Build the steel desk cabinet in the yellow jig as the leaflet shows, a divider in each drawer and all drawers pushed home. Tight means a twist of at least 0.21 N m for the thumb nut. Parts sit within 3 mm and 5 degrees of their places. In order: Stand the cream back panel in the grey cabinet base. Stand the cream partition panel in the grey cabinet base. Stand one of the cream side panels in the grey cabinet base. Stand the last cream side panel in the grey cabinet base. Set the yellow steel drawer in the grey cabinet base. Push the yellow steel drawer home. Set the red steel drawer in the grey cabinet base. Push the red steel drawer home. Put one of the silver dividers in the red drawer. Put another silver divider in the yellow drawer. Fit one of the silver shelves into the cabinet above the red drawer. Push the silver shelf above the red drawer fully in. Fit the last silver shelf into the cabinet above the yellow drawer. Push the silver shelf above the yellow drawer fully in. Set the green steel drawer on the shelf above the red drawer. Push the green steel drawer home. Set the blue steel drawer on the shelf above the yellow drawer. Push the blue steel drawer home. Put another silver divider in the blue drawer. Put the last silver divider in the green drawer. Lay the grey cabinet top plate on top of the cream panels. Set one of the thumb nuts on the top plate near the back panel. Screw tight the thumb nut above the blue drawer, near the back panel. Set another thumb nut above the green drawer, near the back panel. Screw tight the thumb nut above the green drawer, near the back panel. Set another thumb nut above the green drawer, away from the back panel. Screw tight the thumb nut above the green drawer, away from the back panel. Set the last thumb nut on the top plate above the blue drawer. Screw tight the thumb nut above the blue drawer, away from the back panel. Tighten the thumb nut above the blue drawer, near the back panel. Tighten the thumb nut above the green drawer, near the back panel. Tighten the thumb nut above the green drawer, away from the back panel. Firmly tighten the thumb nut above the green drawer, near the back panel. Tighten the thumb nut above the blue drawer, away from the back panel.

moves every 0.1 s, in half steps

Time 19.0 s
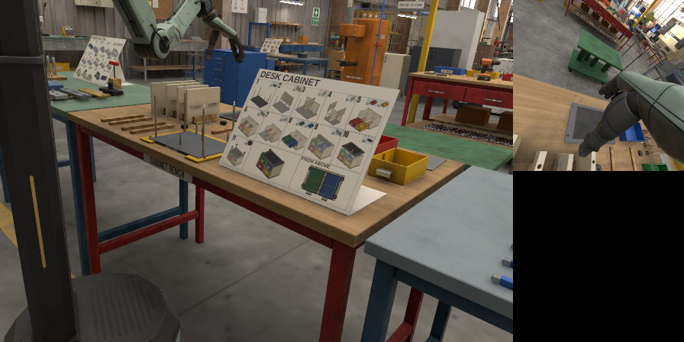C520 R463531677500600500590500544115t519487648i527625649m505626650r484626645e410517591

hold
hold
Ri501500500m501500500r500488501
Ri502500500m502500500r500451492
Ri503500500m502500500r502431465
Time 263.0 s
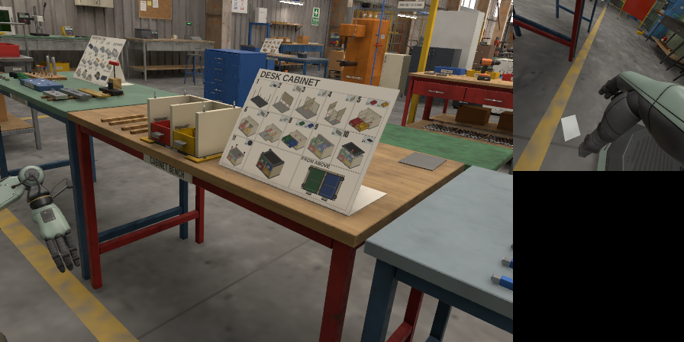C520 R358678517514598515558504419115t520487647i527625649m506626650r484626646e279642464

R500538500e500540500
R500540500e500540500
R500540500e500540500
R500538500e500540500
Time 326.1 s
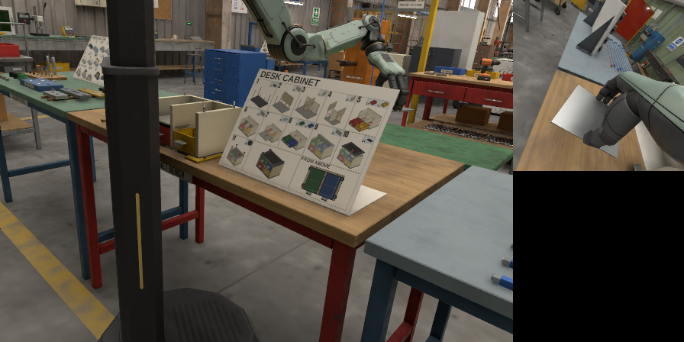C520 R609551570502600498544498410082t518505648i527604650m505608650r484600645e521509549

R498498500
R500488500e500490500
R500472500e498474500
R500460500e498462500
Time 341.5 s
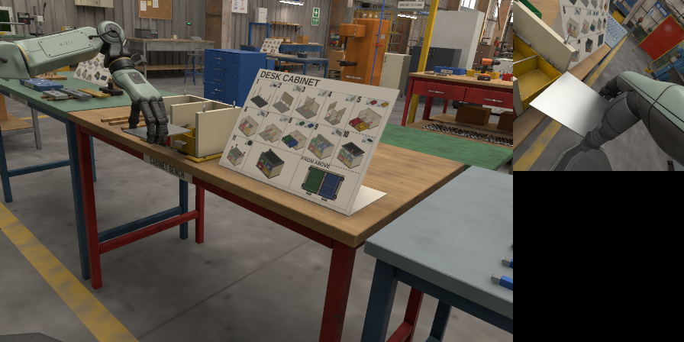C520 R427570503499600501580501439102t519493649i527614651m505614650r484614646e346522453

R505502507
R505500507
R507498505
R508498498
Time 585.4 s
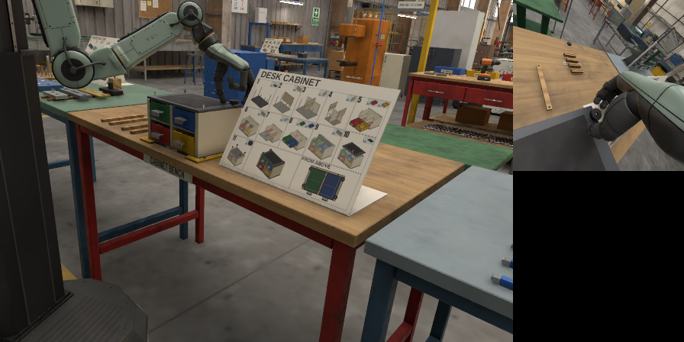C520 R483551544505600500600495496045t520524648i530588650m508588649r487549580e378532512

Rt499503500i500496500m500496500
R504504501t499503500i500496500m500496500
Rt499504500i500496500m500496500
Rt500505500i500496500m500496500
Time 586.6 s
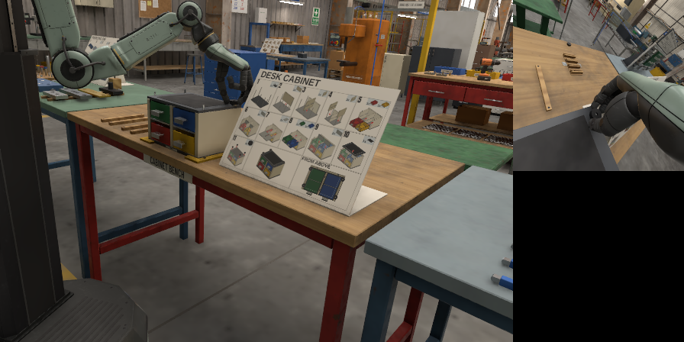C520 R483550544505600500600495496022t520534649i531574651m508576650r487549580e378532512

Rt502523493i498488496m499488495r500500497
Rt504536486i497480493m499481492r500500496
Rt505540483i497479492m499480491r500500496
Rt505540483i496479492r500500497
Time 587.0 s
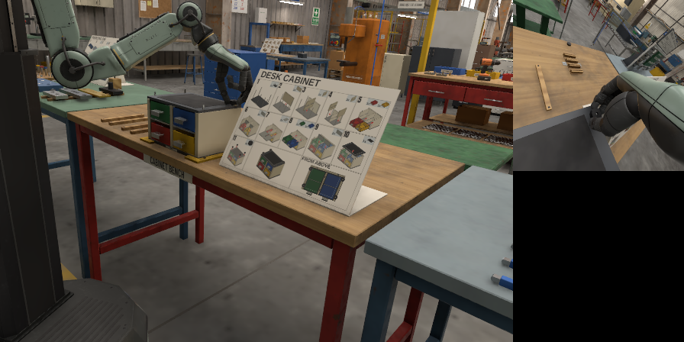C520 R483551544505600500600495496018t519536648i532572650m509573649r487549576e377532512

Rr500500497
Rm498480491r500500497
Rr500501497
Rr500501497
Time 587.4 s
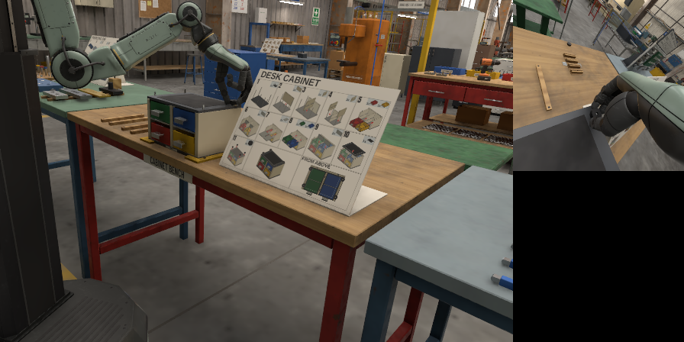C520 R483551544505600500600495496018t519536648i531573650m508573650r487549572e377532512

R500502500500504500500
R500502500500526500500i497478491r500501497
R500502500500548500500
R500502500500550500500
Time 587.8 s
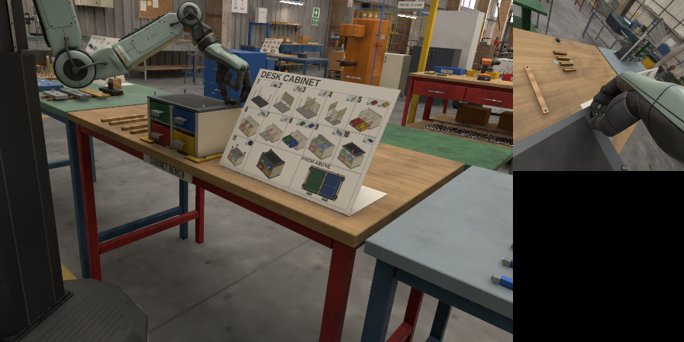C520 R483551544505600499597495477016t517537648i533571650m508573650r487551568e379531514

R502502500500542500500t508539483i495481492m499480490r499501499
R502502500498534500500
R500502498498526502500t513539483
R500502498500514502500
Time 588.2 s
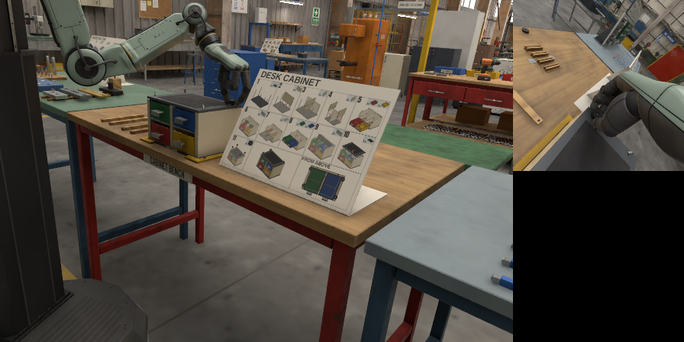C520 R483551544505600497589494454015t513538648i533569649m508574650r486552567e383530518

hold
R499502496500502500500t516539483m499478489
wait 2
R500500498t509521494i497491497m499488495
Rt499500500i500499500m499500500
Rt500499500i500501500
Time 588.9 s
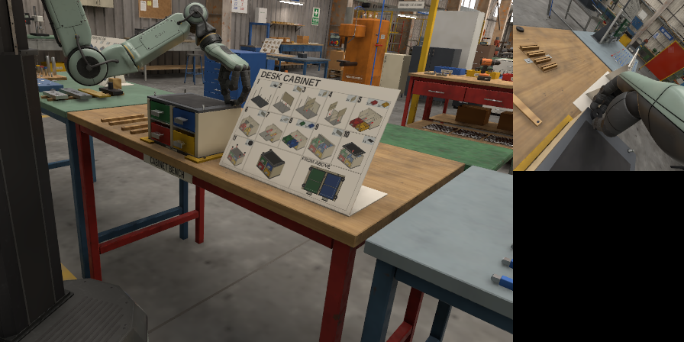C520 R483551544505600497587495451017t512537648i533570650m508575650r486552567e384530518

Rm500501500
Rt501500500i500501500
Rt501499500m500501500
R500500498t501495500i500505500m500504500r500500501
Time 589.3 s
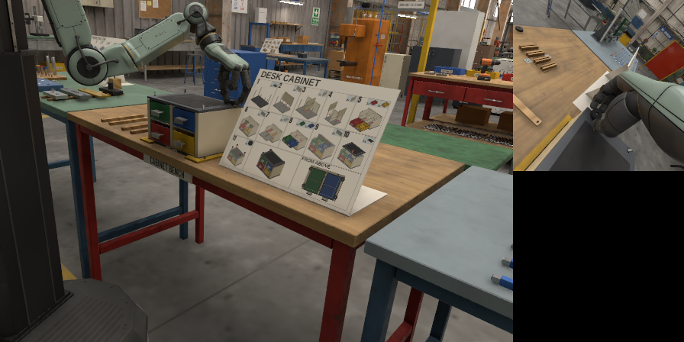C520 R483551544504600497587495450021t512535648i534573650m508577651r486552567e384530518

Rt504492500i500511499m500507499r500498505
R500496500t507488500i497514499m501509499r501497508
R500494500t507487500i498511500m500508499r501497508
R500492500t504494501i498505501m500504500r500499506
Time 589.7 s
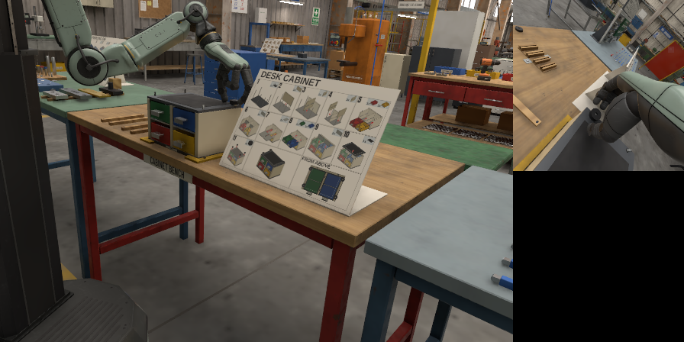C520 R483550544504600497587495450047t520522648i531587649m508587649r487548576e384530518

R500492500t500501501r500500504
hold
hold
hold
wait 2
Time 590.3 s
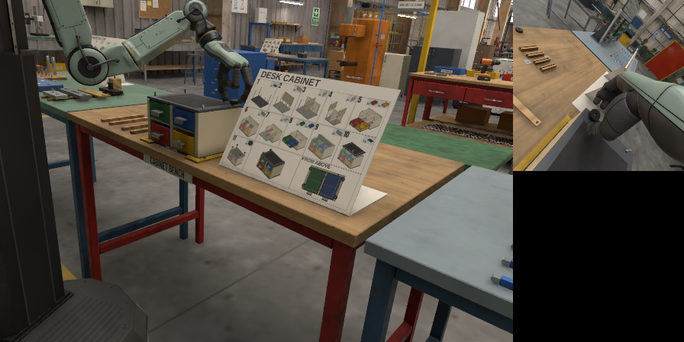C520 R483549544505600497587495451045t519524649i531588650m508588650r487548579e384530518

R501474504500498500500
R498452513500492500500
R496462540500474502500
R491484569500456502500
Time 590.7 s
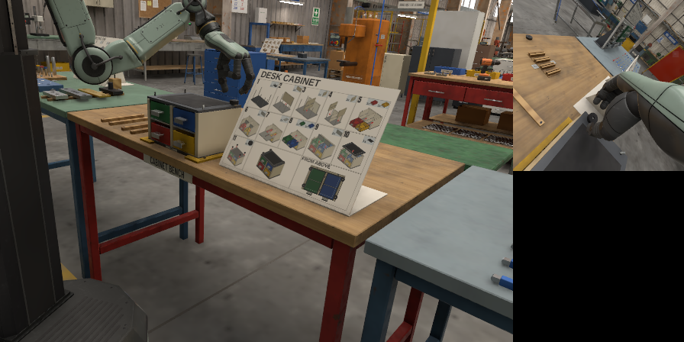C520 R483542548504600498591495459045t519524649i531588650m508588650r487548579e386529520

R489502582500448502500
R488514584500448502500
R488522584502448502500
R486524582502446502500
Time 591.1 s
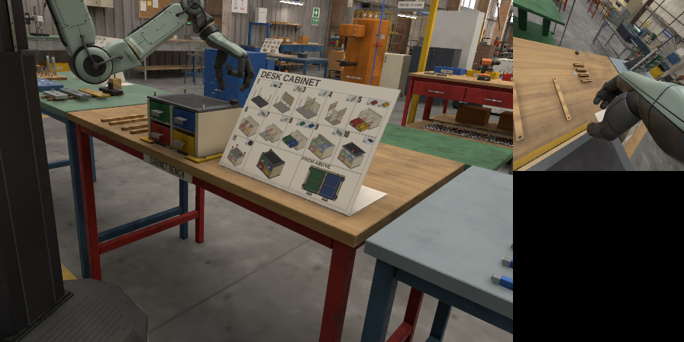C520 R480544567503600499600497498045t519524649i531588650m508588650r487548579e385529521

R486526582502446502500
R486526584502446502500
R486526584502448500500
R486528584504448499500
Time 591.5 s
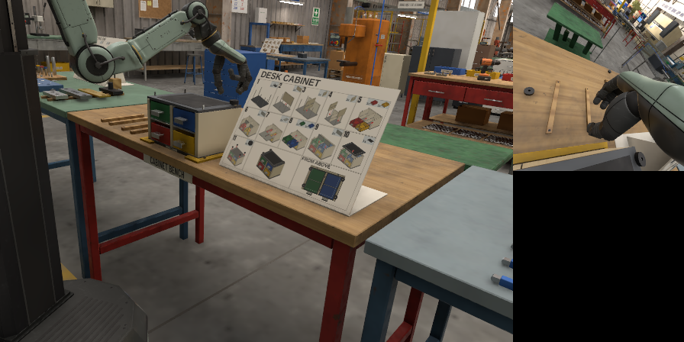C520 R477550585503600500592497538045t519524649i531588650m508588650r487548579e386529523

R486530584504446501500
R486530582502446500500
R486532582502448500500
R484536585504448499500
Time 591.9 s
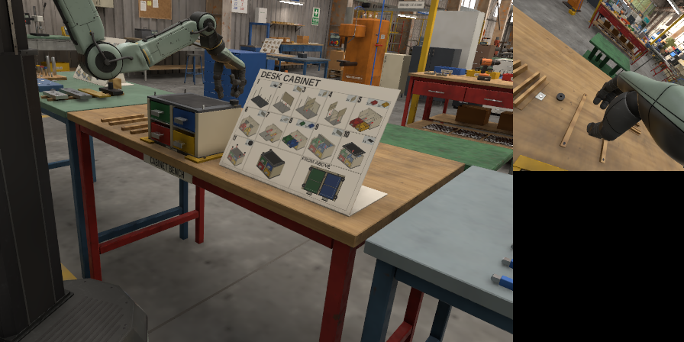C520 R474557604502600501569498572045t519524649i531588650m508588650r487548579e391527528

R484538585504446499500
R484540583504446499500
R485550580504450501500
R486558572504456501500
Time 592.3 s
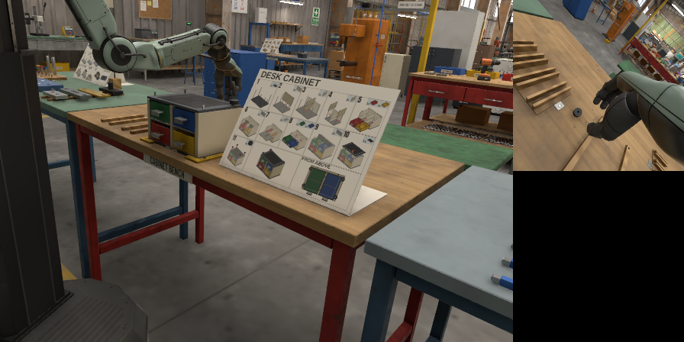C520 R471566623502600503535496593045t519524649i531588650m508588650r487548579e399522536

R491560547504472499500
R496554519504486499500
R497532505
R500510498
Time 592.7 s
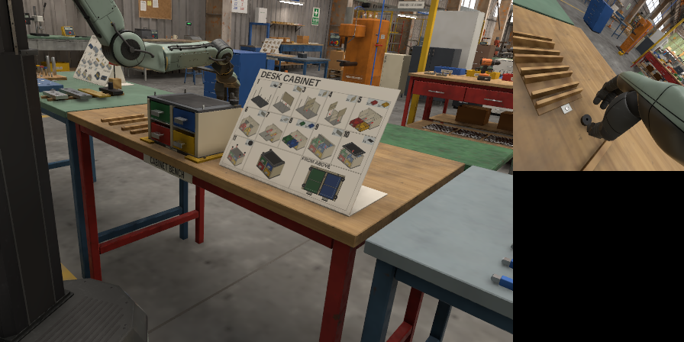C520 R469577630501600505521495598045t519524649i531588650m508588650r487548579e402519540

hold
hold
hold
R500524500
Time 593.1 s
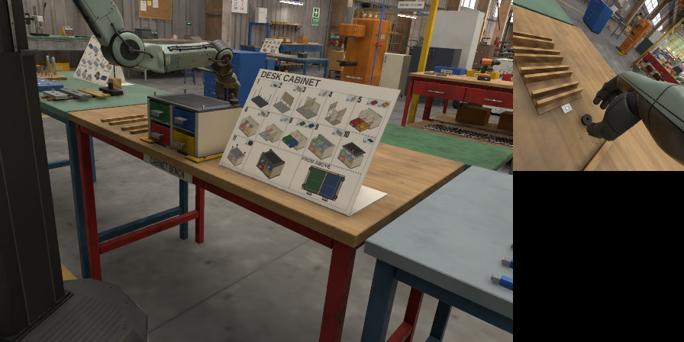C520 R469577629501600505522494597045t519524649i531588650m508588650r487548579e402519539

R500548500
R500552498
R500542500
R498524500
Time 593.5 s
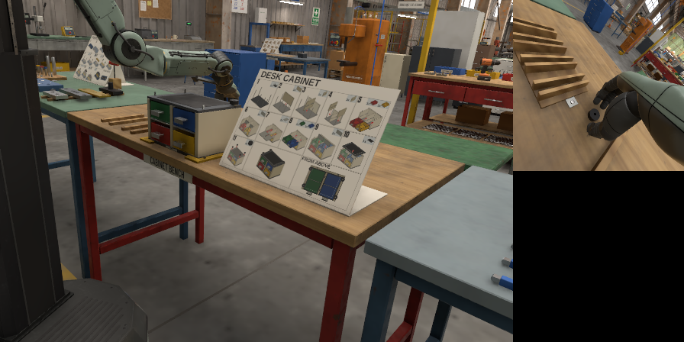C520 R469587629501600505522495597045t519524649i531588650m508588650r487548579e403518540

hold
R498504498
Rt501502500i500498500m500498500
Rt501505500i500495500m500495500
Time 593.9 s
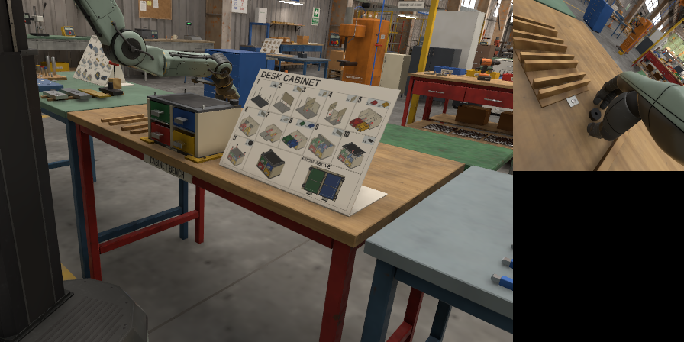C520 R469588629501600505522495597044t519524649i531587650m508587650r487548579e403518540

Ri500495500
Rt500505500i500494500m500495500
Rt500505500i500494500m500495500
Rt500505500i500494500m500495500
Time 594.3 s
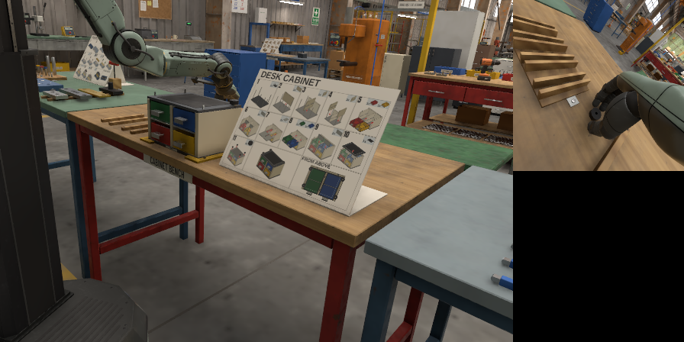C520 R469588629501600505522495597033t519528649i531580650m508580650r487548579e403518540

R500504500500500500500t500505500i500494500m500495500
Rt500506500i500494500m500495500
Rt500506500i500494500m500495500
Rt500506500i500496500m500495500
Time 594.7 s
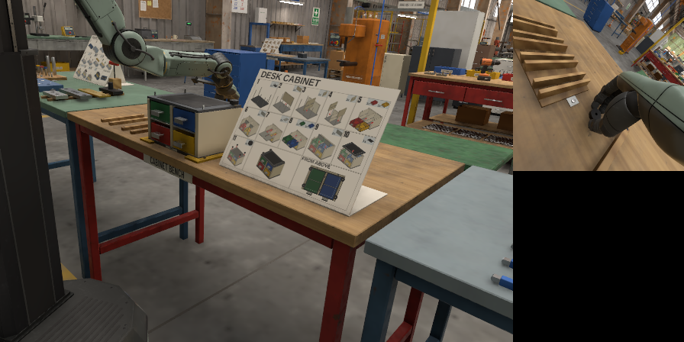C520 R469588629501600505522495597023t519532649i531574650m508575650r487548579e403518540

Rt500501499i500499499m500495500
Rt500504499i500497499m500499500
Rt501510498i499494499m500498499
Rt501517496i499492498m500496497r500500497
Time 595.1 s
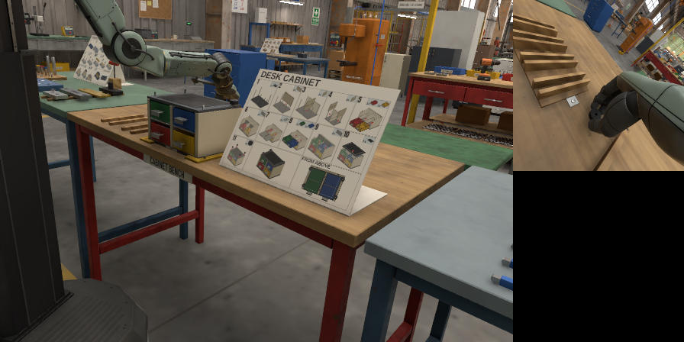C520 R469588629501600505522495597021t519532649i531572651m508572650r487548579e403518540

Rt502520495i498490497m500494497r500500496
hold
Rr500500497
Rr500500497
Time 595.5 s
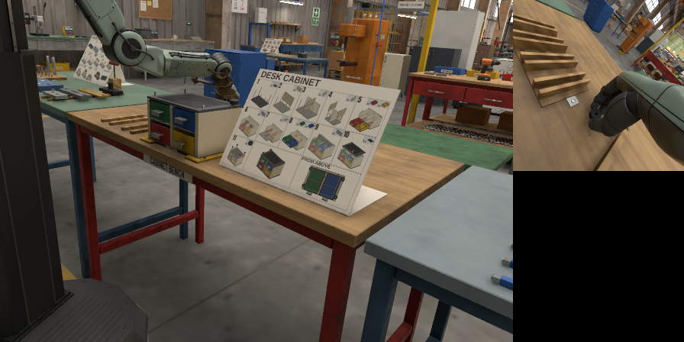C520 R469588629501600505522495597019t519534649i531572651m508571649r487548575e403518540

Rr500500497
R498500498r500501497
R498476498
R497446494m500493497r500501497
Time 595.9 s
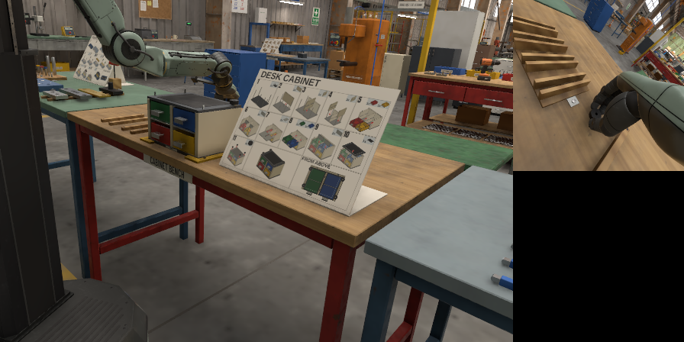C520 R469586629501600505522495597019t519534649i531572651m508572649r487549571e402519540

R490428480500498500500
R481422463
R473424446500496502500r500501498
R465428434500496502500
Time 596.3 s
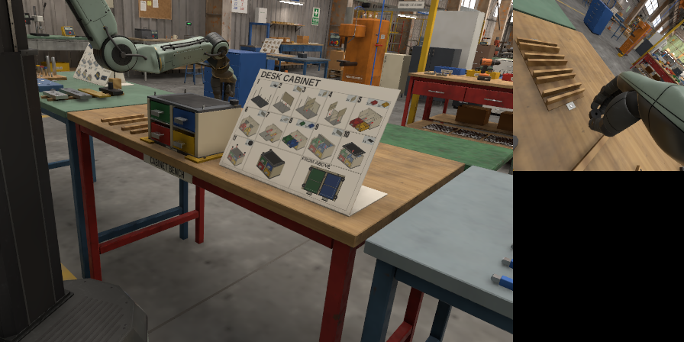C520 R465569622501600506520494598019t519534649i531572651m509571649r487550568e397523534

R459432426500496502500
R456430419498494502500
R453430414498494502500
R451432414498494502500
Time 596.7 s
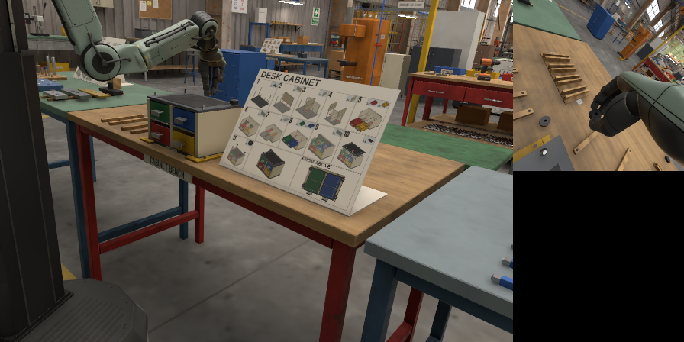C520 R455553604502600507517493598019t519534649i531572651m509571649r487551567e388528524

R453436414
R453442417496496503500
R460466432
R475508458496496503500
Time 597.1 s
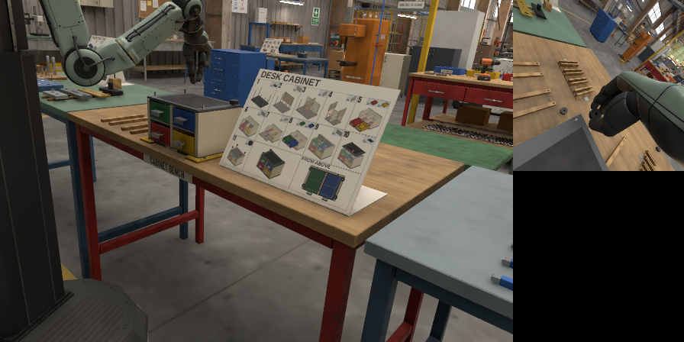C520 R445542587501600507514493599019t519534649i531572651m509571649r487551567e381531516

R490530482
R497520494
R500504500498500500500
R500500500
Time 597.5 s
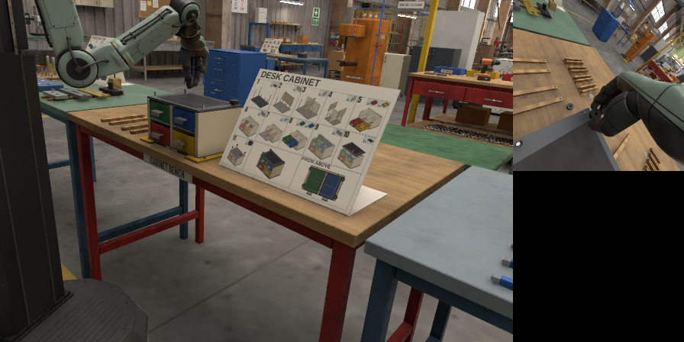C520 R444546584500600505513495599019t519534649i531572651m509571649r487551567e379531515

hold
hold
hold
hold
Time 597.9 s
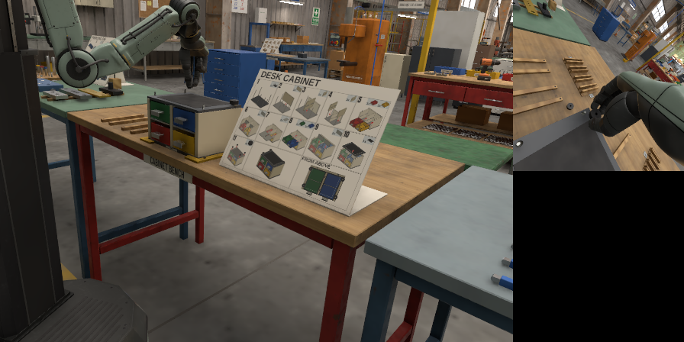C520 R444546584500600505513495599019t519534649i531572651m509571649r487551567e379531515

R489500504
R477500507
R476504505t504518495r500501500
R482508503
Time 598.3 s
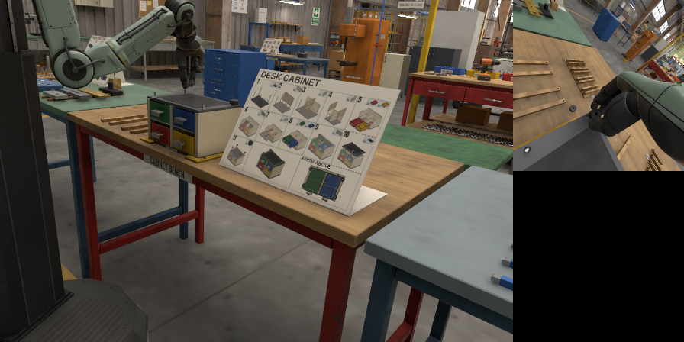C520 R440546585501600505513495599019t520534649i531572651m509571649r487551567e376532514

R490506502
hold
hold
hold
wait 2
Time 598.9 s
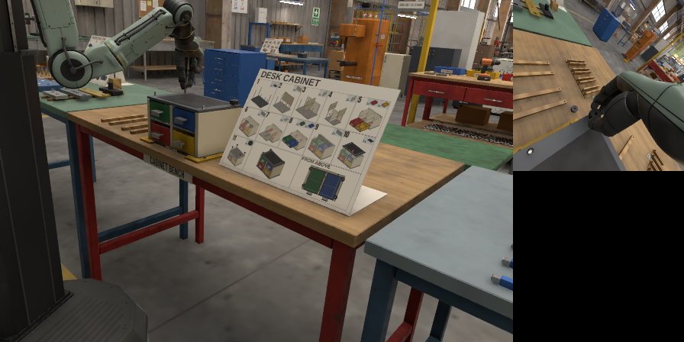C520 R439547586501600505513495599019t521534649i531572651m509571649r487552567e375532513

Rt501518495i498489496
hold
R498498500
hold
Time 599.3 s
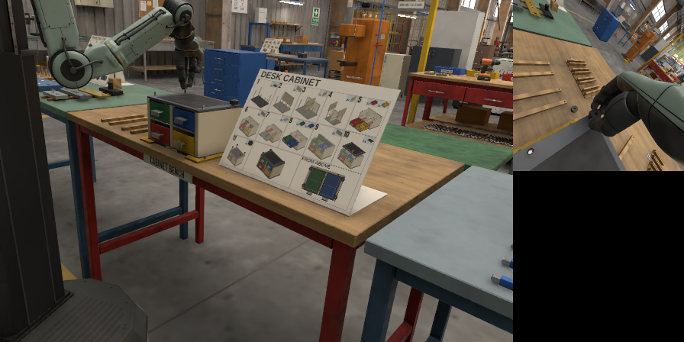C520 R439547586500600505513495599018t520534649i532572650m509571649r487552567e375532513

hold
hold
R500502500
R500506500
R500510500
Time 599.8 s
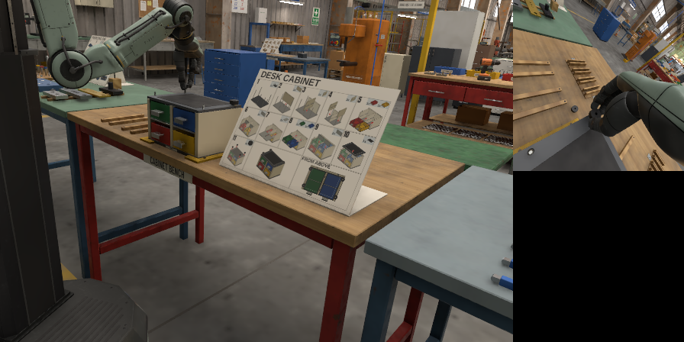C520 R439548586500600505513495599018t520534649i532572650m509571649r487552567e375532513

R500510498
R500510498
R500510500
hold
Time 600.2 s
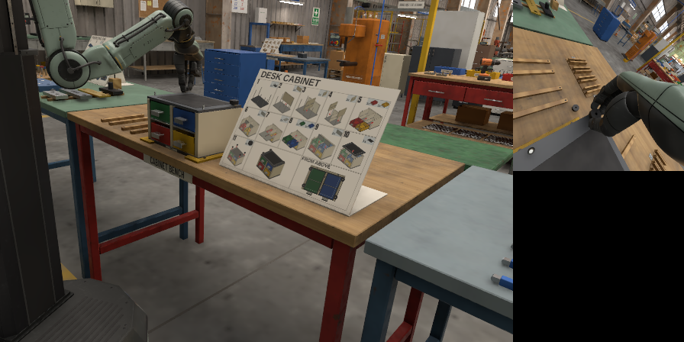C520 R439550586500600505513495599018t520534649i532572650m509571649r487552567e374532512

R500502500
hold
hold
R498500500500530500500
R500500500500560500500
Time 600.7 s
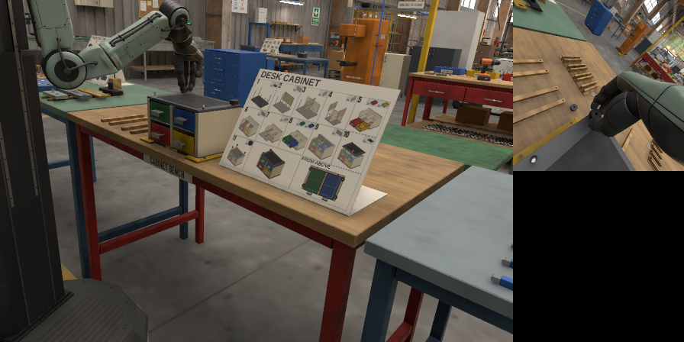C520 R439550586501600505529495596018t519534649i532571650m509571649r487552567e371532511

R500500500500568498500
R498500500500568498500
R500500500502566498500
R500500500502562498500t503514497i498492498m499495498
